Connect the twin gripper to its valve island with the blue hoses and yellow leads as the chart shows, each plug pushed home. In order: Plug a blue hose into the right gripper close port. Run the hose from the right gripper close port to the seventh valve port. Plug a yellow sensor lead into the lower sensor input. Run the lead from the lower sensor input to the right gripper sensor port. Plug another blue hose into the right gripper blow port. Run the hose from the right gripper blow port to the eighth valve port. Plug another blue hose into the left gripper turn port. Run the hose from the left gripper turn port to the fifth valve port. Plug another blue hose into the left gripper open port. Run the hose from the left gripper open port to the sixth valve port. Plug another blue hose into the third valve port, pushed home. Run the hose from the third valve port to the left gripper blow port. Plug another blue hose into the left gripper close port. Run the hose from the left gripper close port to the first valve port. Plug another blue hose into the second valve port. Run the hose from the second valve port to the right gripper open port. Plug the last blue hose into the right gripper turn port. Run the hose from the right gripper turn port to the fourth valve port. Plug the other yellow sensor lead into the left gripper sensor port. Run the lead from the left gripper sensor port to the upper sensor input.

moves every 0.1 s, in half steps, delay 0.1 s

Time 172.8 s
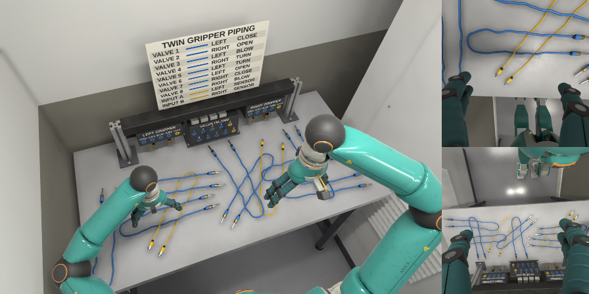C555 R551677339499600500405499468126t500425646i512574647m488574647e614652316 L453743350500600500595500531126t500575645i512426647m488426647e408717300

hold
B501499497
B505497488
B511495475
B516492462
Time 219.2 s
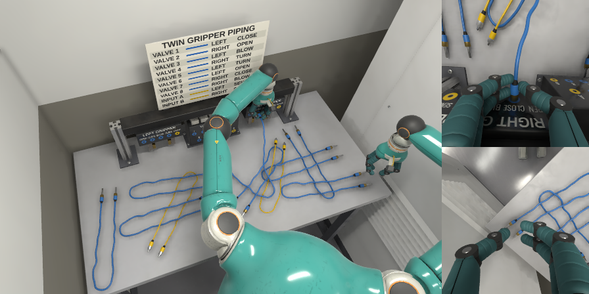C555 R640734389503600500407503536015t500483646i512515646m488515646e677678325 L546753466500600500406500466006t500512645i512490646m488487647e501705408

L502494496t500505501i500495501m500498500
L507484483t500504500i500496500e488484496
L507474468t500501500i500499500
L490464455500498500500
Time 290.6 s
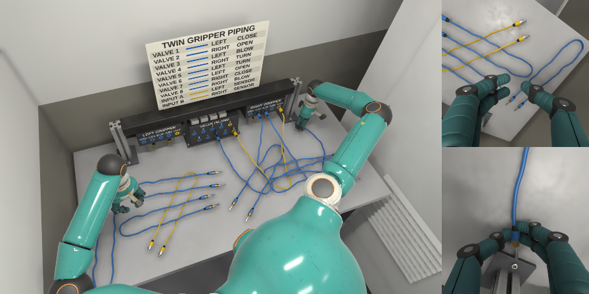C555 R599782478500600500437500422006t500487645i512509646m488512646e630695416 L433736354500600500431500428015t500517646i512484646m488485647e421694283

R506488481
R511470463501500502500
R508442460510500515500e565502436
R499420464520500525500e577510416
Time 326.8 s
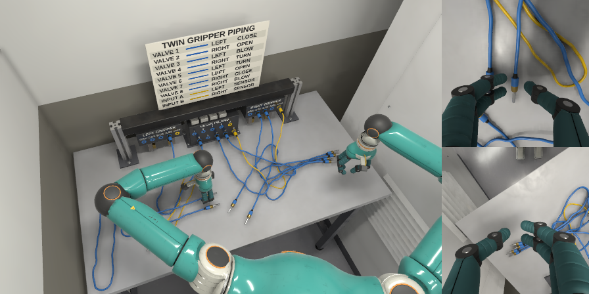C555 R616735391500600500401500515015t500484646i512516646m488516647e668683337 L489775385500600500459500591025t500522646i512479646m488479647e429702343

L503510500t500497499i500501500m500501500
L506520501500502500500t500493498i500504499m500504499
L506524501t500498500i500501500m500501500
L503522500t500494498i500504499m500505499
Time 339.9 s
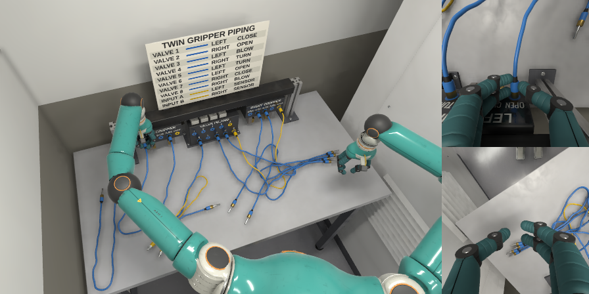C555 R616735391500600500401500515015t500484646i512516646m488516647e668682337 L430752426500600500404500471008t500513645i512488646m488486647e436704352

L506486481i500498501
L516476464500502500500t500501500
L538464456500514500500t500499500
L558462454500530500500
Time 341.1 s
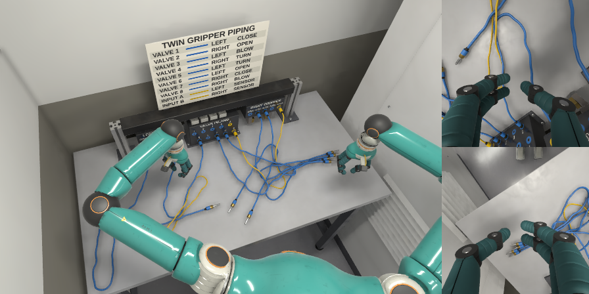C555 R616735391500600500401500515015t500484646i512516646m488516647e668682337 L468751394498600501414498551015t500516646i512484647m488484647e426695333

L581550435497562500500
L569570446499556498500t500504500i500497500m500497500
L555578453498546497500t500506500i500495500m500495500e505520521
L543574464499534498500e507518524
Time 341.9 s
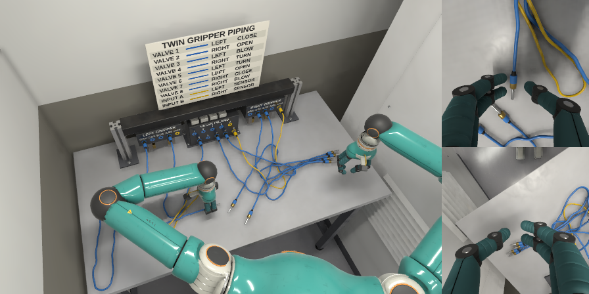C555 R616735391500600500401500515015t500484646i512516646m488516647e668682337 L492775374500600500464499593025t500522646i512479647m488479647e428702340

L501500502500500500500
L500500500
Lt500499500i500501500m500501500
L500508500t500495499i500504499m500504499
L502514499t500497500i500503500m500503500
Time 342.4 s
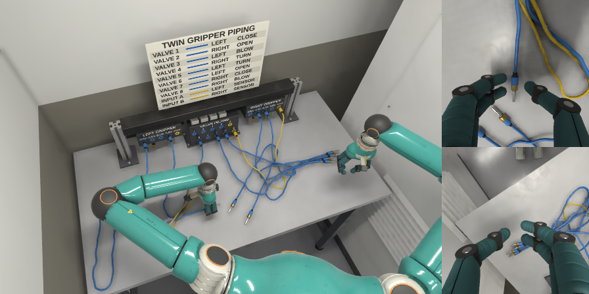C555 R616735391500600500401500515015t500484646i512516646m488516647e668682337 L492776374500600500464499593025t500522646i512479647m488479647e428703340

L500520497t500495499i500505499m500504499
L499522498t500500501i500501500m500501500
L499522498t500501500
L500518500i500499500m500499500
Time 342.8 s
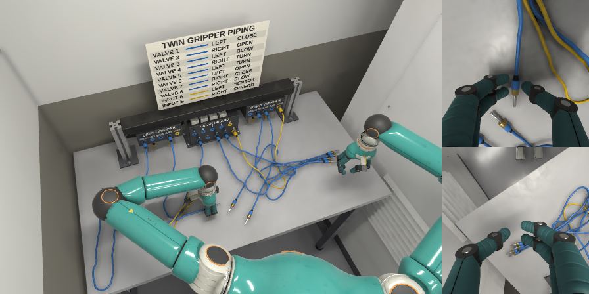C555 R616735391500600500401500515015t500484646i512516646m488516647e668682337 L492780374500600500464500593017t500518645i512483646m488483646e428704341

Li500499500
L500504500
Lt500496500i500503500m500503500
Li500504500m500504500
Lt500496500
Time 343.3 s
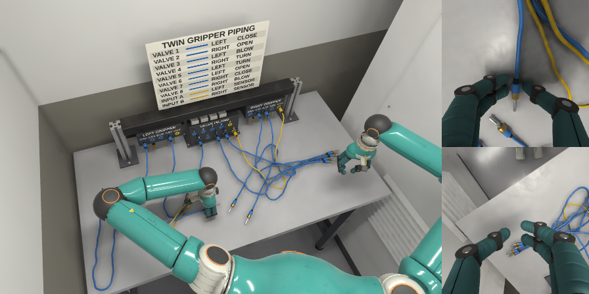C555 R616735391500600500401500515015t500484646i512516646m488516647e668682337 L492782374500600501464499593016t500518645i512484646m488484646e428705341

Lt500496500i500504500m500504500
L500504500t500496500i500504500m500504500
Lt500496500m500501500
L502504499497502500500t500501500i500504500m500499500
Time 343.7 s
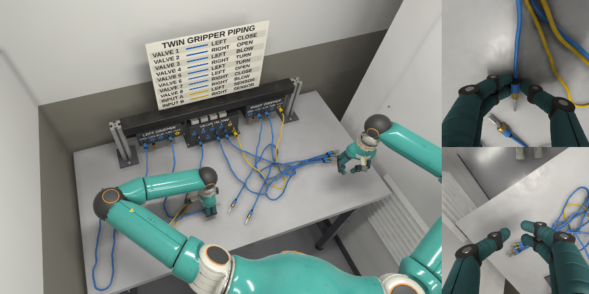C555 R616735391500600500401500515015t500484646i512516646m488516647e668683337 L492782374500600501464499593010t500515645i512488646m488487646e428705341

Lt500497499i500501500m500502500
Lt500492497i500505498m500506498
Lt500487495i500508497m500510497
Lt500487494i500509496m500510496
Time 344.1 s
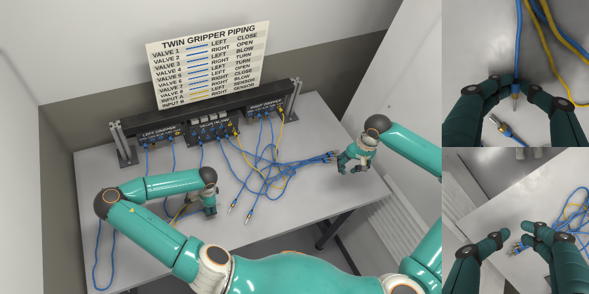C555 R616736391500600500401500515015t500484646i512516646m488516647e668683337 L492782374500600500465500594009t500514645i512490646m488487646e428705341

hold
hold
Lt500488495
hold
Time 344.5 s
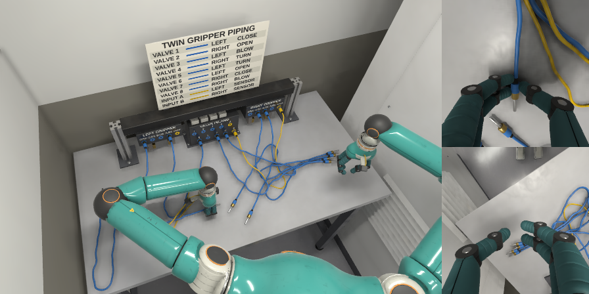C555 R616735391500600500401500515015t500484646i512516646m488516647e668683337 L492782374500600500465500594007t500513645i512490646m488488646e428706342

Lt500486494i500510496m500511496
L498502501
hold
hold
hold
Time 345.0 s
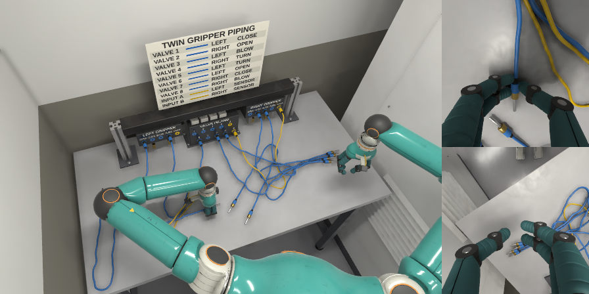C555 R616735391500600500401500515015t500484646i512516646m488516647e668682337 L492782374500600500465500594006t500513645i512490646m488488646e428706341

L498480501
L500456507502496499500
L504440529508484487500
L504440554511470475500
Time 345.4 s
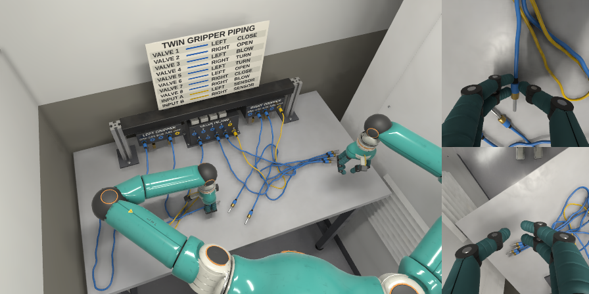C555 R616735391500600500401500515015t500484646i512516646m488516647e668683337 L493776375502600501463500593006t500513645i512490646m488488646e428704340

L506452574514460475500
L510466586512454482500
L513478591509450489500
L516484594507446493500
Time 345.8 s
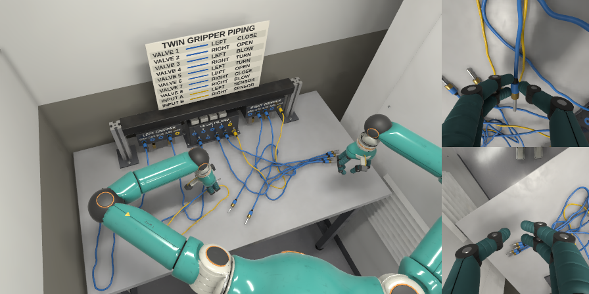C555 R616735391500600500401500515015t500484646i512516646m488516647e668682337 L495766392515598513436500577006t500513645i512490646m488488646e427700338

L514492596505444497500e528524556
L514498596503446498500e540522563
L516500594503450500500
L516502594503452500500
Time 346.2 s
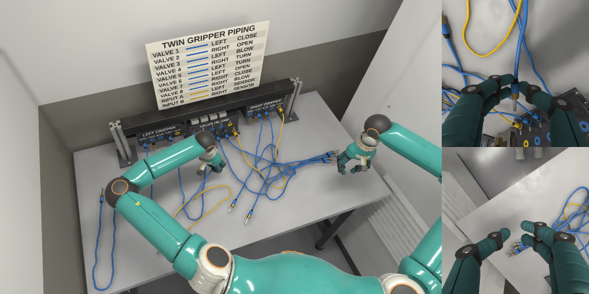C555 R616735391500600500401500515015t500484646i512516646m488516647e668683337 L498765413511597521411500545006t500513645i512490646m488488646e434706350

L513502591501460502500
L511500585501470502500
L510500569503484500500
L507502551500492500500
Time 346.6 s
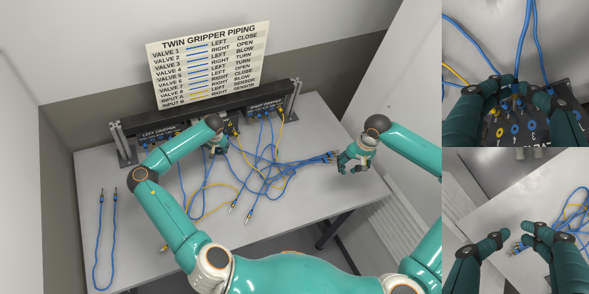C555 R616735391500600500401500515015t500484646i512516646m488516647e668683337 L501765433504597523402500519006t500512645i512490646m488488646e448712365

L498510528493482500500
L493520510487468499500
L488528501482458498500
L487532499479454498500
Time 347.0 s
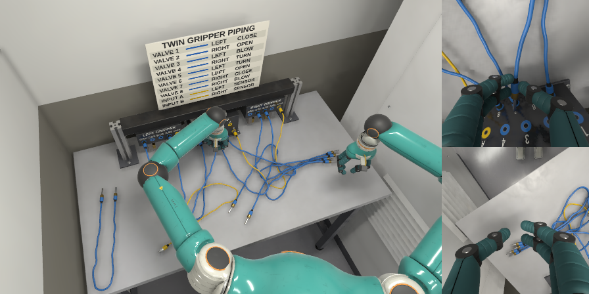C555 R616735391500600500401500515015t500484646i512516646m488516647e668683337 L499769437501599515400501498006t500512645i512490646m488488646e454714369

L487530499477452499500e530508518
L488524501478454501500
L496512501487470499500
hold
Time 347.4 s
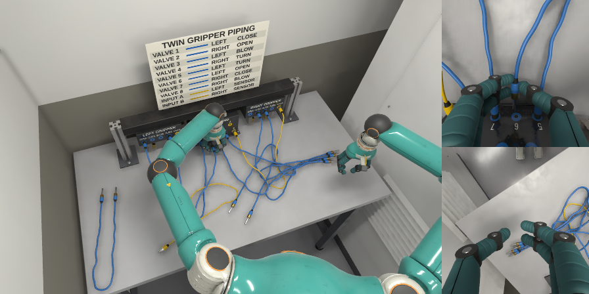C555 R616736391500600500401500515015t500484646i512516646m488516647e668682337 L497774437500600500405500468006t500512645i512490646m488488646e459716373

hold
hold
L496498505500502500500
L494496512500504500500
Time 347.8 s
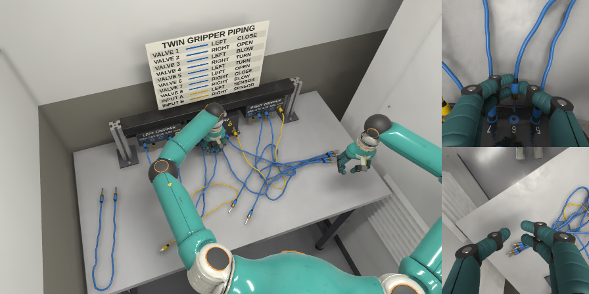C555 R616735391500600500401500515015t500484646i512516646m488516647e668682337 L497773437500600500405500468006t500512645i512490646m488488646e460716373

L493496515500504500500
L493496515500504500500
L494500512
L495504511
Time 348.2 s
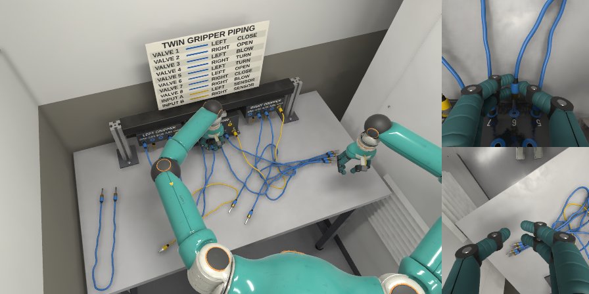C555 R616735391500600500401500515015t500484646i512516646m488516647e668682337 L496773440500600500405500470006t500512645i512490646m488488646e461716374

L497506510
L497504510
L499502508
L497500507
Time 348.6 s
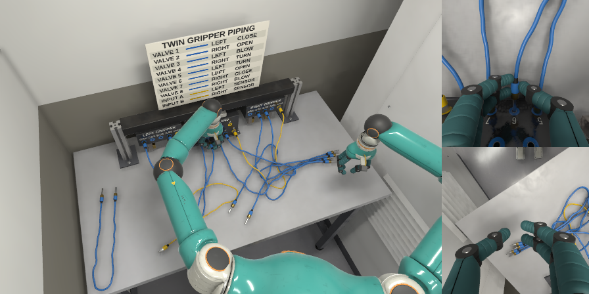C555 R616735391500600500401500515015t500484646i512516646m488516647e668682337 L495774442500600500405500470006t500512645i512490646m488488646e463717374

L498500504
hold
hold
L498500504
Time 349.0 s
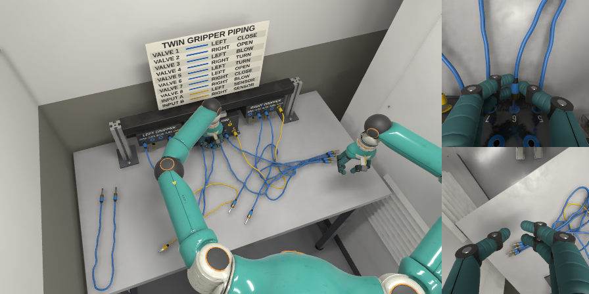C555 R616735391500600500401500515015t500484646i512516646m488516647e668682337 L495774442500600500405500470006t500512645i512490646m488488646e464717375

L497500510
L496502512
L495502511
L494500512
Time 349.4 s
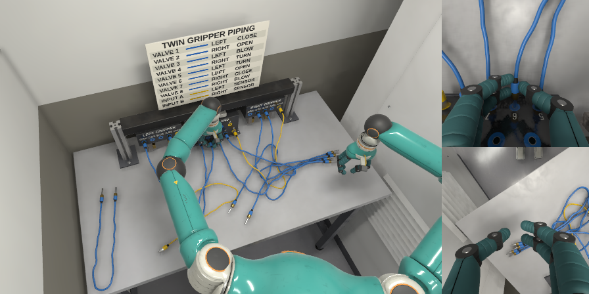C555 R616735391500600500401500515015t500484646i512516646m488516647e668682337 L494774444500600500405500470006t500512645i512490646m488488646e465717375

L495500513
hold
L496500505
hold
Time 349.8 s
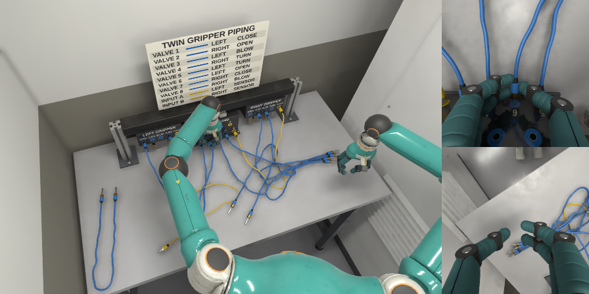C555 R616735391500600500401500515015t500484646i512516646m488516647e668682337 L494774445500600500405500470006t500512645i512490646m488488646e467717376

hold
L496502508t500483492i500512494m500514494
L495502513t500475486i500519490m500520490
L493502517i500520490m500521490
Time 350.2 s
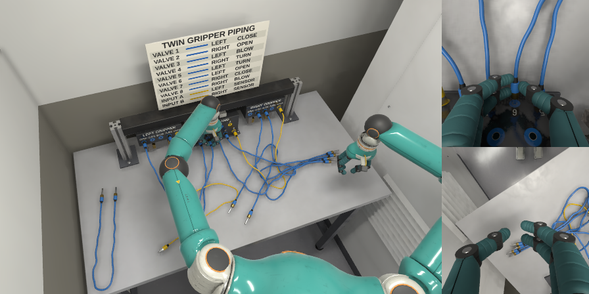C555 R616735391500600500401500515015t500484646i512516646m488516647e668682337 L494774446500600500404500470005t500512645i512490646m488488646e468717377

L491502521t500475486
L489502523
L491502521t500475486
L492502516
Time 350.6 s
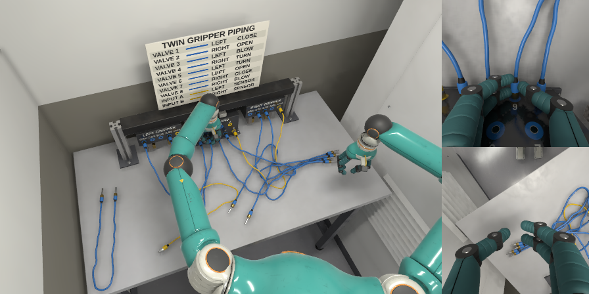C555 R616735391500600500401500515015t500484646i512516646m488516647e668682337 L493774448500600500404500470005t500512644i512490646m488488646e470717378

hold
hold
L496502505
L500500500t500482490i500514493m500515493
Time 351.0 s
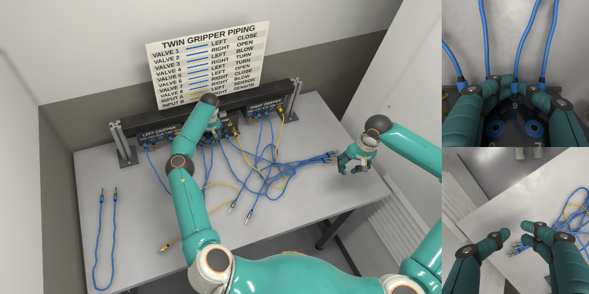C555 R616735391500600500401500515015t500484646i512516646m488516647e668682337 L493774448500600500404500470005t500512644i512490646m488488646e471717378

L500500500t500494497i500503498m500505498
L500500500500500500500t500504501i500495501m500497501
L500498500t500505502i500494501m500496501
L502496496t500505501
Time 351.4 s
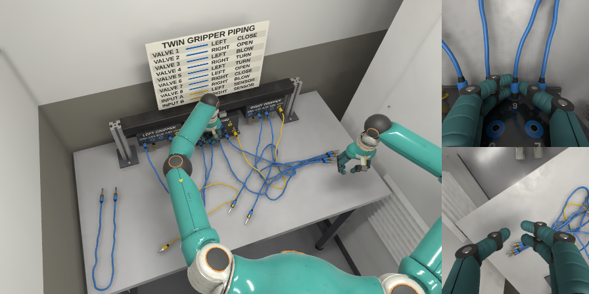C555 R616735391500600500401500515015t500484646i512516646m488516647e668682337 L493773448500600500405500470011t500515645i512487646m488486647e470717378

L507486478
L514474461500496500500t500501500i500499500
L518462453500476500500t500499500
L520460452500452500500m500500499e463476482
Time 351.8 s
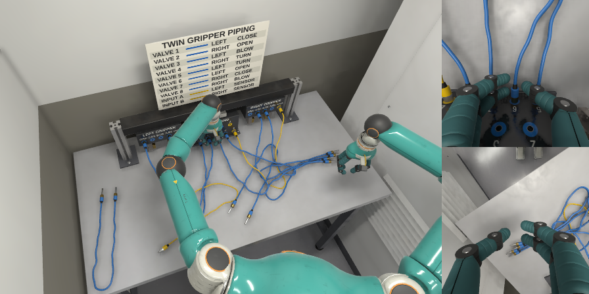C555 R616735391500600500401500515015t500484646i512516646m488516647e668682337 L495770443500600500406500467016t500518646i512484647m488484647e465716375

L522472448500434500500e466480483
L524488444499424498500e467490482
L525496435499420498500e465494478
L527498431499420498500m500500501e469494480
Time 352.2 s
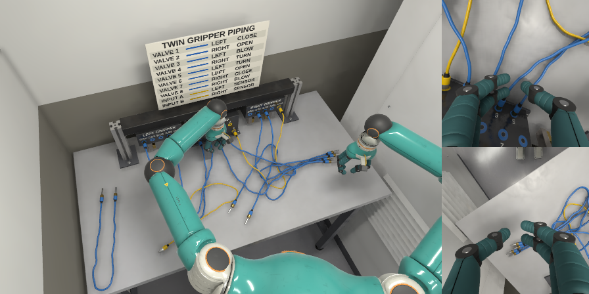C555 R616735391500600500401500515015t500484646i512516646m488516647e668682337 L501765429499600500439500421015t500517646i512484647m488484646e455712370

L527498431499420498500
L529498433499420498500
L529500433500420500500
L527502434500420500500
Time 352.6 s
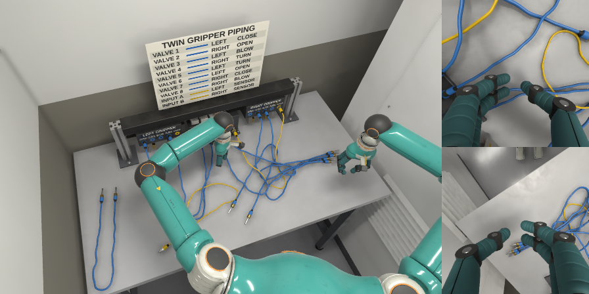C555 R616735391500600500401500515015t500484646i512516646m488516647e668682337 L507764414499600500493500400015t500517646i512484647m488484647e450711366

L526506433499418498500e484492487
L526508430499418498500
L529510428499420498500
L530516425499420498500t500504500i500497500m500496500
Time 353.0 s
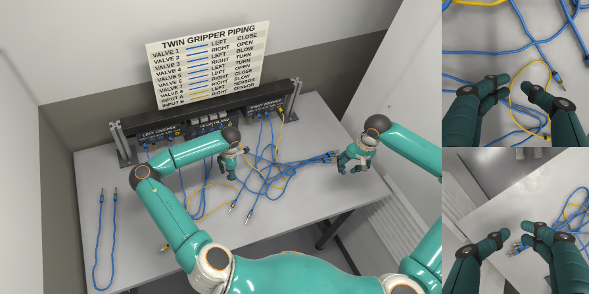C555 R616735391500600500401500515015t500484646i512516646m488516647e668683337 L512766399500600500551500414015t500517646i512484647m488484647e447710364

L532526424499424498500t500506500i500495500m500495500
L530532425499432498500t500505500
L523536442499450498500
L515534465499470498500
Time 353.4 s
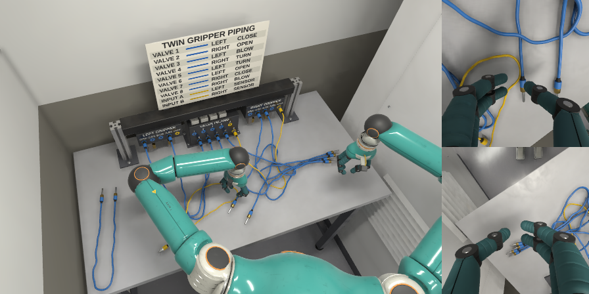C555 R616735391500600500401500515015t500484646i512516646m488516647e668683337 L518772384500600500583500445024t500522646i512480647m488480647e446712364

L508522484498486501500e503504505
L501508494498496501500
hold
L500498500
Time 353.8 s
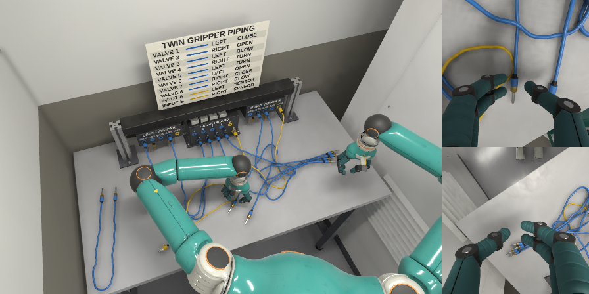C555 R616736391500600500401500515015t500484646i512516646m488516647e668683337 L519776381500600500588500453025t500522646i512479647m488479647e447713365

L500502500t500499500i500501500m500501500
L499510496t500495499i500504499m500504499
L499518491502502499500t500497500i500503500m500503500
L498522494t500495499i500504499m500505499
L499524498t500500501i500501500m500501500
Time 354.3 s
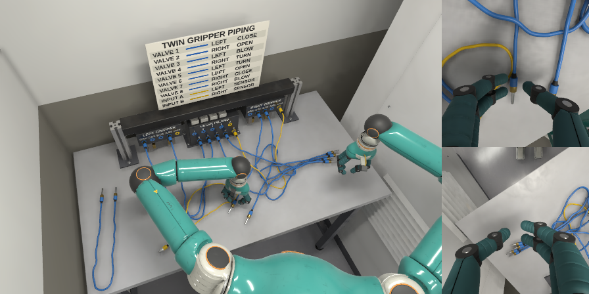C555 R616735391500600500401500515015t500484646i512516646m488516647e668683337 L519778380500600500588500452019t500519645i512482646m488482647e446715364

L500522500t500501500m500499500
L501518502i500499500
L500510500m500499500
hold
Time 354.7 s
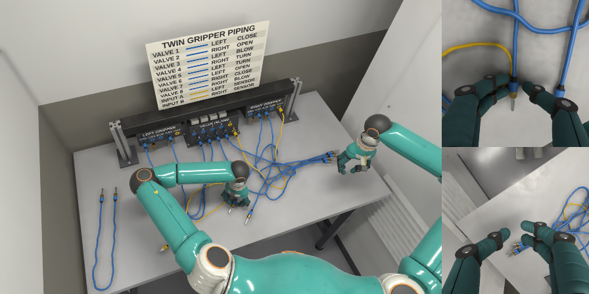C555 R616735391500600500401500515015t500484646i512516646m488516647e668683337 L519782380500600500588500452019t500519645i512483646m488483646e446716364

Lt500496500i500504500m500504500
hold
Lt500496500i500504500
Lt500496500i500505500m500504500
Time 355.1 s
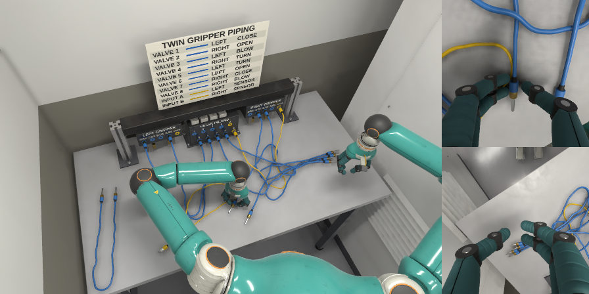C555 R616735391500600500401500515015t500484646i512516646m488516647e668683337 L519782380500600501588500452015t500517645i512485646m488484646e446716364

Lt500496500m500504500
Lt500496500i500505500
Lt500501500i500505500m500504500
Li500506500m500499500
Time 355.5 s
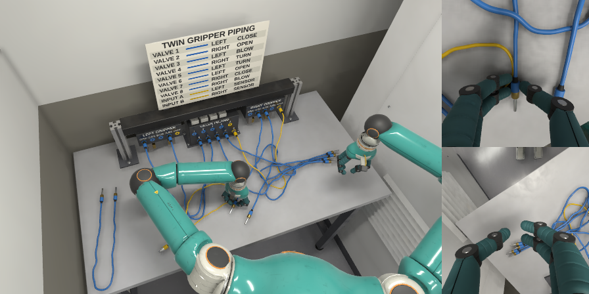C555 R616735391500600500401500515015t500484646i512516646m488516647e668683337 L519782380500600501588500452010t500514646i512487647m488486647e446716364

L500506500i500506500
Li500507499
Li500507499
Li500507499
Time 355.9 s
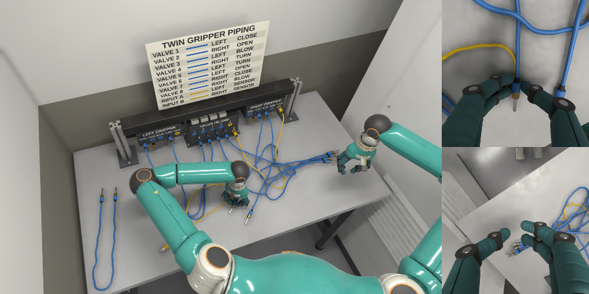C555 R616735391500600500401500515015t500484646i512516646m488516647e668683337 L519782380500600501588500452011t500516646i512490647m488486646e446716364

Li500507499
Li500507499
Lt500498499i500503498
L502506499t500492498i500507497m500505499
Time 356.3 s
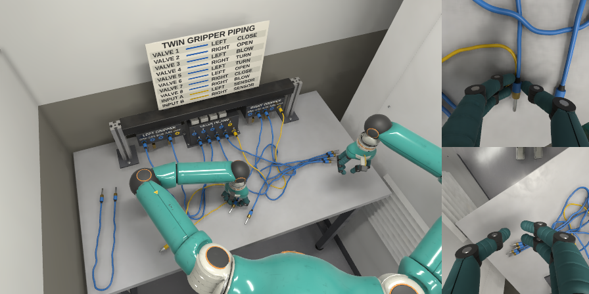C555 R616735391500600500401500515015t500484646i512516646m488516647e668683337 L519782380500600501588501452011t500517646i512492648m488486646e446716364

L502502499t500487495i500511495m500509497
Lt500484493i500514494m500511496
Li500515494m500510496
hold
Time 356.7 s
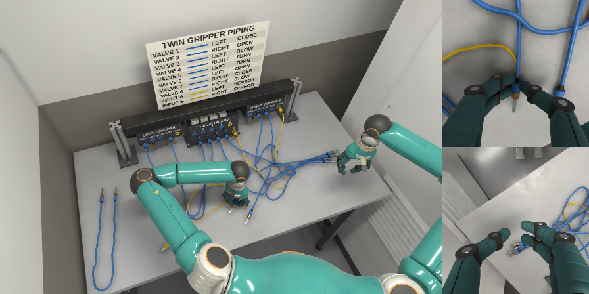C555 R616735391500600500401500515015t500484646i512516646m488516647e668683337 L519782380500600501588500452007t500514645i512492647m488488646e447716364

hold
L498478501
L497456507497506502500
L494442526487526509500
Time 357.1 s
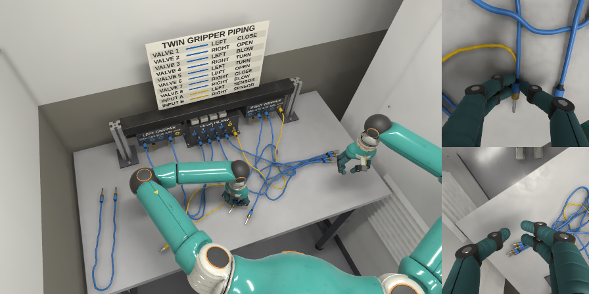C555 R616735391500600500401500515015t500484646i512516646m488516647e668683337 L519780380500600500588500452006t500514645i512492647m488488646e446715364

L490444544476548517500
L489450554475560520500
L488462553482562520500
L488468548488562518500e549474527
